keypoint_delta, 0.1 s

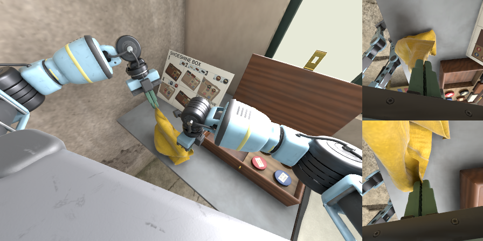R 32 491 271, -5 100 2, 61 2 79, 2. L -106 370 395, 27 94 -19, 85 -14 51, 2. Base. Head 20 50. Camera 562, 0 77 64, 100 0 0

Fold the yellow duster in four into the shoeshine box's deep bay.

R497455495496499510491498502 L492466496488504506496502510 B500500500
